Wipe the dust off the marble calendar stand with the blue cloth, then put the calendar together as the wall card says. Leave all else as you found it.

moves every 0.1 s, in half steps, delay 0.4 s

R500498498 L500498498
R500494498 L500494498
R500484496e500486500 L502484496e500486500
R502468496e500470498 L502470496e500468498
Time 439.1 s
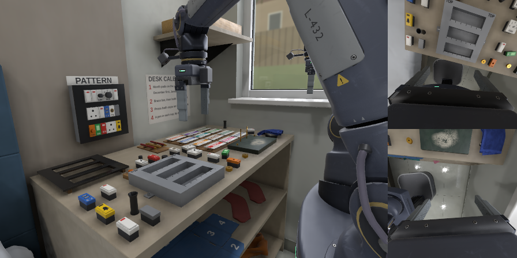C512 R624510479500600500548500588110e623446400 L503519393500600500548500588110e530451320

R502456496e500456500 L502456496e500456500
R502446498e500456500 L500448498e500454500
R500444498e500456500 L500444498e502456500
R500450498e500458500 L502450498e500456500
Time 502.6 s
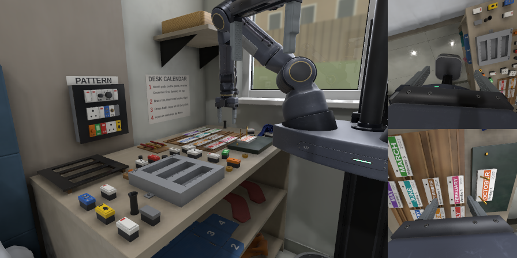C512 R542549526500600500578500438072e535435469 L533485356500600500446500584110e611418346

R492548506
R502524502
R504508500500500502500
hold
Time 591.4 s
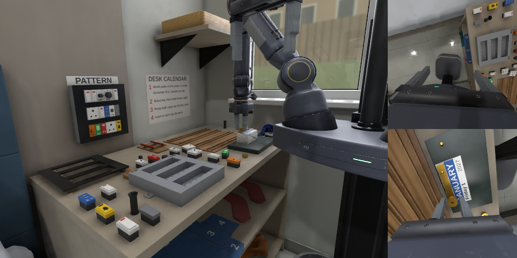C512 R557554504500600500569500428033e551425472 L533485356500600500446500584110e611418346

R502500500500392500500
R502498500500394500500
R502498500500392500500
R504498498500394500500
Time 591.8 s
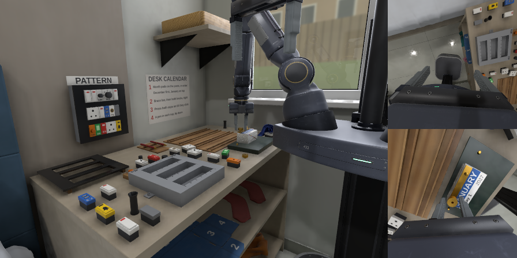C512 R558554504500600500600500496033e556423475 L533485356500600500446500584110e611418346

R504498500500392500500
R502498500500394500500
R502500500500394500500
R502500498500392500500
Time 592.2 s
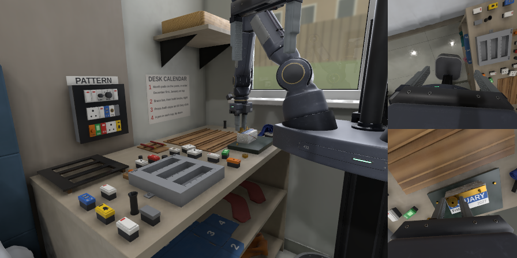C512 R557554504500600500575500566033e560422477 L533485356500600500446500584110e611418346

R502498498500392500500
R502498500500392500484
R504498500500392500500
R504498500500400502500
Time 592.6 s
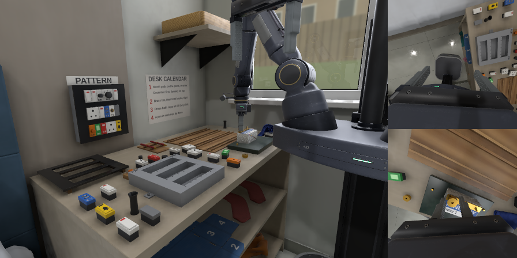C512 R557554505500600500507500600033e563422479 L533485356500600500446500584110e611418346

R502498500500436502500
R502498500500474500500
hold
hold
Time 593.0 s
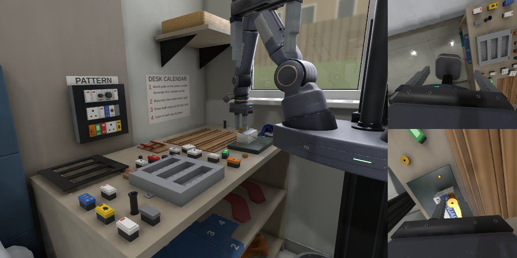C512 R557554504500600500436500577033e566421480 L533485356500600500446500584110e611418346

R502500498500500500492
hold
hold
R502500498500544500500
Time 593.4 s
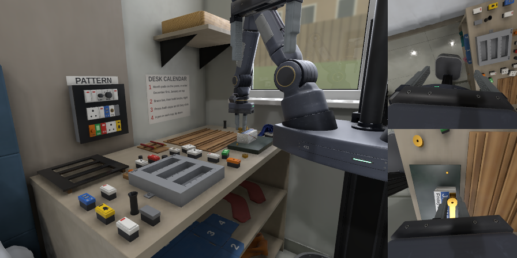C512 R558554505500600500416500555022e567421481 L533485356500600500446500584110e611418346

R502500498500586500500
R502500498500606500500
R502500498500608500500
R502500498500608500500
R502500498500608500500
R502500498500608500500
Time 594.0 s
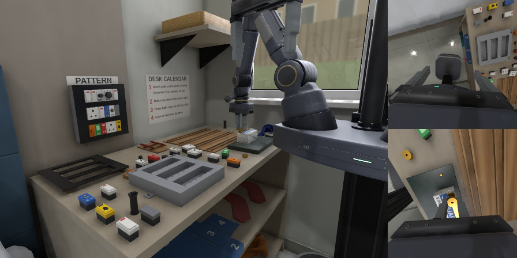C512 R558554505500600500443500582022e566421480 L533485356500600500446500584110e611418346

R502500498500608500500
R502498498500610502500e479506487
R502498498500606502500
R502498498500608500500
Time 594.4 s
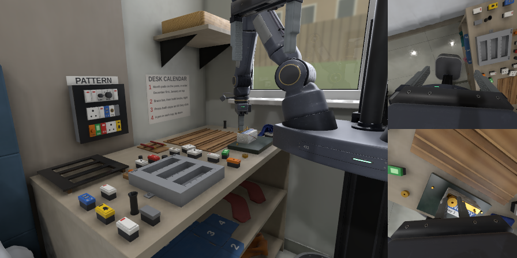C512 R558554504500600500517500599022e563422479 L533485356500600500446500584110e611418346

R502498498498608500500
R502498498498608502500
R502498500500608500500
R502498500500606500500
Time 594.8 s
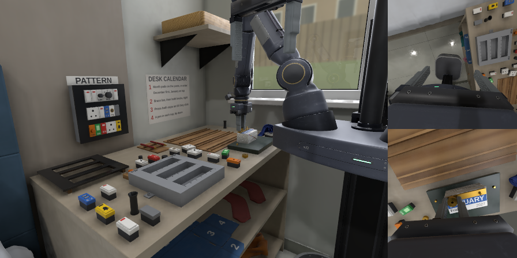C512 R558554504500600501581500559022e559422476 L533485356500600500446500584110e611418346

R502498500500608502500
R502498500500608500500
R502498500500608500500
R502498500500608502500
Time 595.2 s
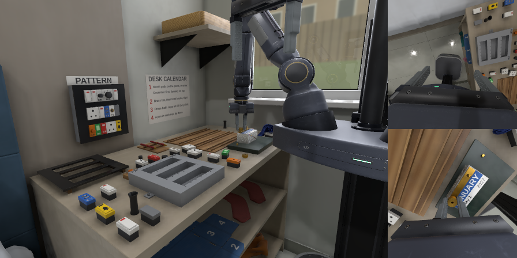C512 R558554504500600500599500486022e555423474 L533485356500600500446500584110e611418346

R502498500500608500500
R502498500500608500500
R502498500500606500511
R502498500500608500500
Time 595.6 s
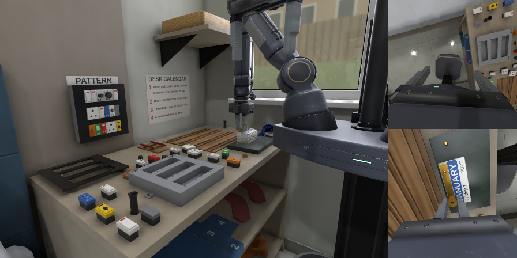C512 R558554504500600500561500421022e550425471 L533485356500600500446500584110e611418346

R502498500500598500500
R502498500500564500500
R502498500500518500500
R502500498500460500500
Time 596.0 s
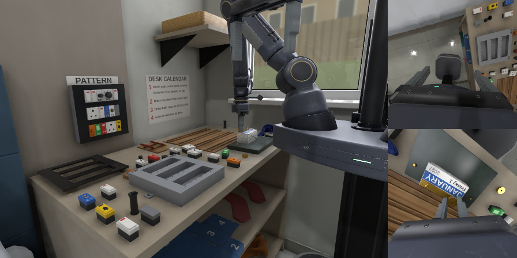C512 R558554504500600500488500401022e544428468 L533485356500600500446500584110e611418346

R502500498500418500500
R504498500500396502500
R504498500500394502500
R504498500500392500500
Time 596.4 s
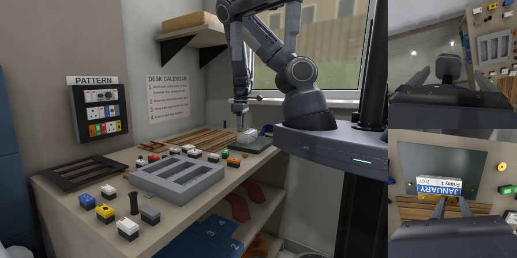C512 R557554505500600500456500410033e539430465 L533485356500600500446500584110e611418346

R502498498500394500500
R502498500500394500500
R502498500500392500500
R502498500502392500500
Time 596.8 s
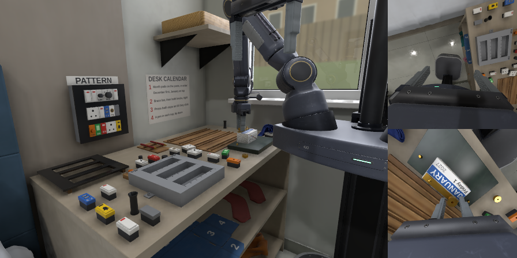C512 R558554504499600500527500404033e546427469 L533485356500600500446500584110e611418346

R502498498500392502500
R504500500500392500500
R502500500500394500500
R502498500500392500500
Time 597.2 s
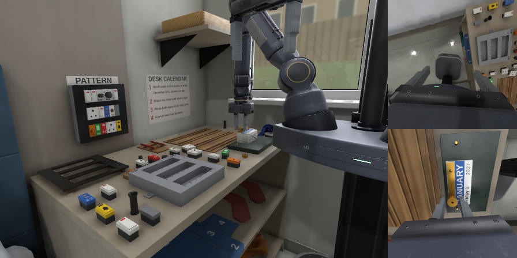C512 R557554504500600500586500450033e552424472 L533485356500600500446500584110e611418346

R502498500500394500500
R502498500500396500500
R502498498500392500500
R504498498500394500500
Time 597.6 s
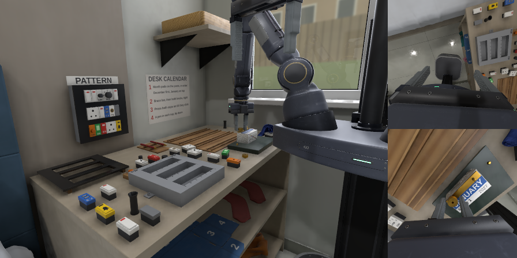C512 R557554504500600500597500525033e557423475 L533485356500600500446500584110e611418346

R504500500500394500500
R502500500500394502500
R502498500500392502500
R504498500500392500500
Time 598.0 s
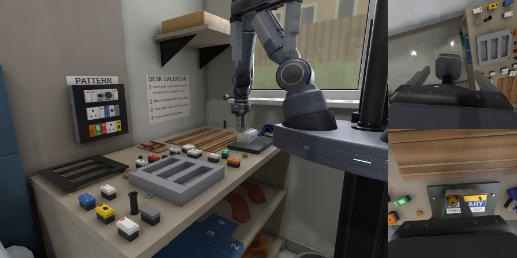C512 R557554504500600500552500585033e561422477 L533485356500600500446500584110e611418346

R502498500500394500483
R502498500500392500500
R502498500500402500500
R502500498500438502500
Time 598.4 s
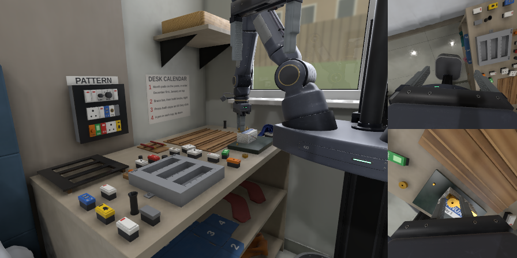C512 R558554504500600500479500598033e564422479 L533485356500600500446500584110e611418346

R502500500500482502500
R502500500500538500500
R502500500500582500500
R502500500500604500490
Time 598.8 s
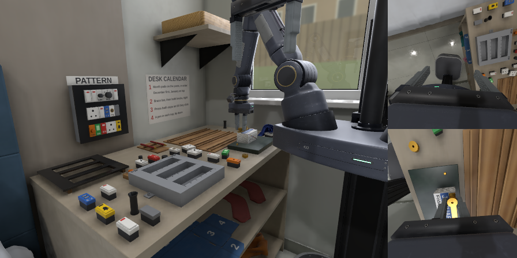C512 R558554504500600500419500559024e566421480 L533485356500600500446500584110e611418346

R502500500500608500500
R502500500500606500500
R502500500500608500500
R502500498500608500500
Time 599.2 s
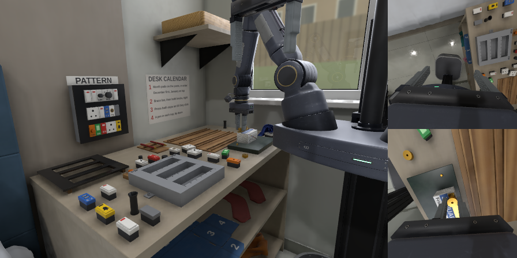C512 R557554504500600500444500583024e566421480 L533485356500600500446500584110e610418346

R502500498500608500500
R502498498500606500500
R502498498500608500500
R502498498500608500500
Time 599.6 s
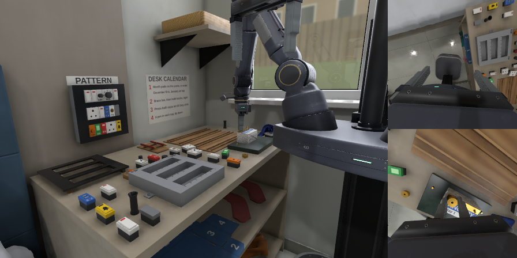C512 R557554505499600500518500598024e563422478 L533485356500600500446500584110e611418346

R502498498498606500500
R502498498498606500500e473506488
R502498498500608500500
R502498498500606500500
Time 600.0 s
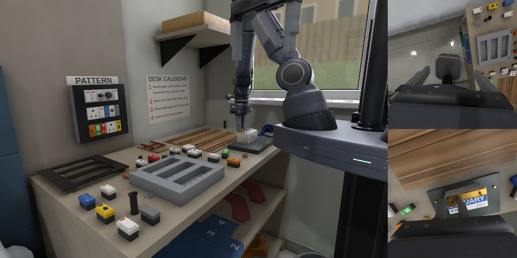C512 R558554505499600500581500558024e560422477 L533485356500600500446500584110e611418346

R502498498500606500500
R502498498498606500500
R500498498498606502500
R500498498500608502500
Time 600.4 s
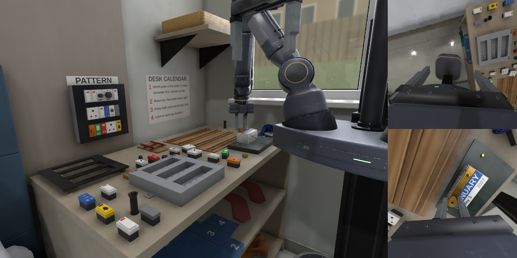C512 R558554505500600500599500485024e555423474 L533485356500600500446500584110e611418346

R500498498500608500500
R500498498500606500500
R500498498500606500510
R500498498500608502500
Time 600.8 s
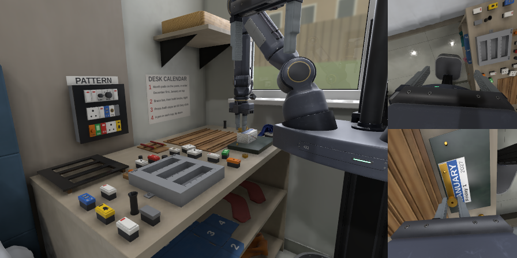C512 R558554505500600500560500420024e550425472 L533485356500600500446500584110e611418346

R500498500500600502500
R502498500500566500500
hold
hold
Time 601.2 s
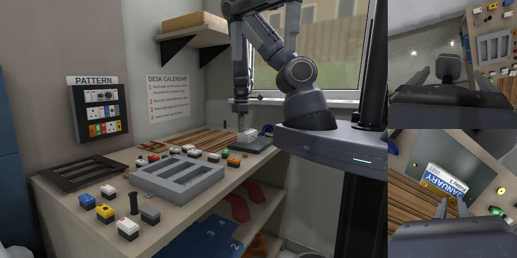C512 R558554504500600500489500401024e544428468 L533485356500600500446500584110e611418346

hold
hold
hold
R502498500500458500500
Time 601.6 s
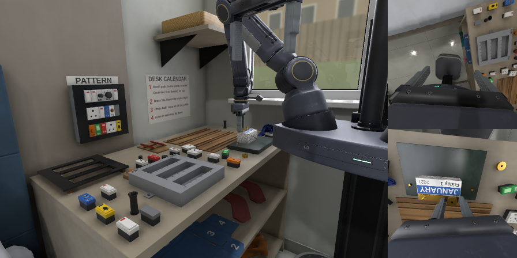C512 R557554504500600500452500412034e539430465 L533485356500600500446500584110e611418346

R502498500500414500500
R502498500500392502500
R502498500500392500500
R502498500500394500500
R502500500500394500500
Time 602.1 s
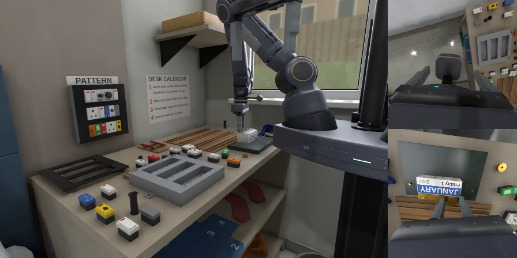C512 R557554504500600500461500408034e540430466 L533485356500600500446500584110e611418346

R504500500500392500500
R504498498500394500500
R502498498500392500500
R502498500500394502500
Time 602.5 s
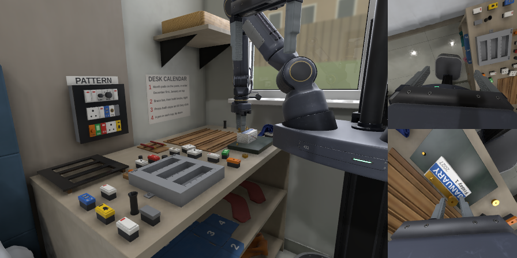C512 R557554504500600500536500407034e548426470 L533485356500600500446500584110e611418346

R502498500500392500500
R504498500500394500500
R502500500500392500500
R504500500500392500500
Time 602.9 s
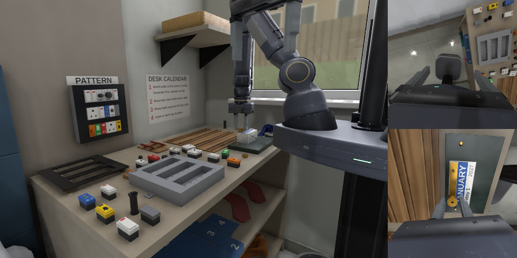C512 R557554504500600500591500458034e554424473 L533485356500600500446500584110e611418346

R502498498500394500500
R502498498500396500500
R502498500500394500500
R504498500500392500500
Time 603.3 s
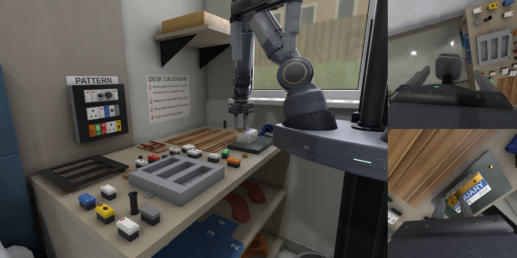C512 R558554504500600500594500534034e558423476 L533485356500600500446500584110e611418346

R502498500500392502500
R502500500500392502500
R502500500500394500500
R502498500500394500483
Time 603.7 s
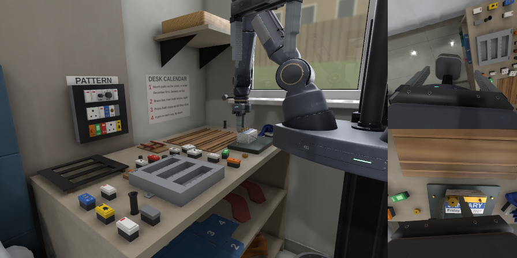C512 R557554504500600500544500590034e561422478 L533485356500600500446500584110e611418346

R502498500500392500500
R504498500500402500500
R504498498500438500500
R502498500500482502500
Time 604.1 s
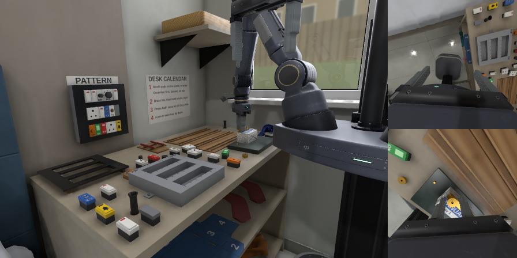C512 R557554504500600500469500595034e564422479 L533485356500600500446500584110e611418346

R502498500500538502500
R502498500500582500500
R502498500500604500490
R502498500500608500500
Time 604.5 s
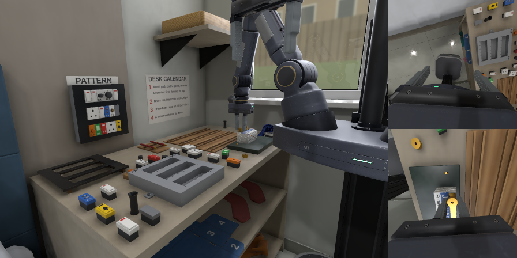C512 R558554504500600500418500557024e566421481 L533485356500600500446500584110e611418346

R502498500500608500500
R502498500500608500500
R502498498500608500500
R502498498500608500500
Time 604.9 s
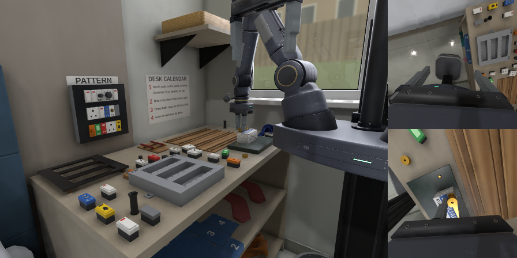C512 R557554504499600500452500587023e565422480 L533485356500600500446500584110e611418346

R502498498500606500500
R502498498500608500500
R502498498500606500500e477504487
R502498498498608500500
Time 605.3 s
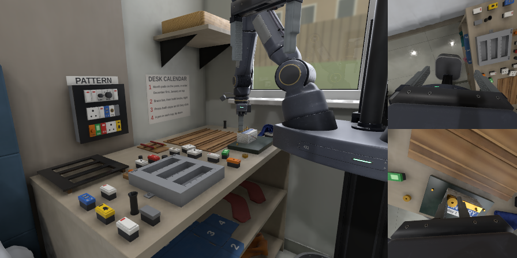C512 R557554505499600500527500596023e562422478 L533485356500600500446500584110e611418346

R502498498498604500500
R502498498500606500500
R502498498500606500500
R502498498500608500500
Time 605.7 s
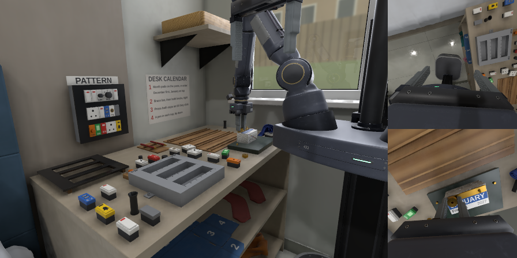C512 R558554505500600501587500550023e559422476 L533485356500600500446500584110e611418346

R502498498500604500500
R502498498500606502500
R500498498500606502500
R500498498498608500500
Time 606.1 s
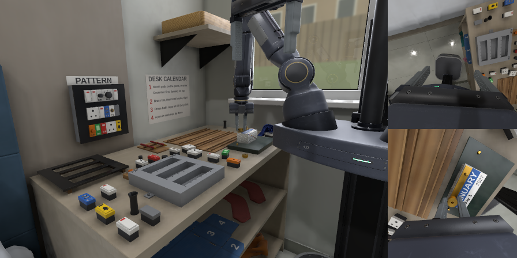C512 R558554505500600500597500476023e554423474 L533485356500600500446500584110e611418346

R502498498498606500500
R502498500500606500511
R502498500500608500500e461522476
R502498500500602502500
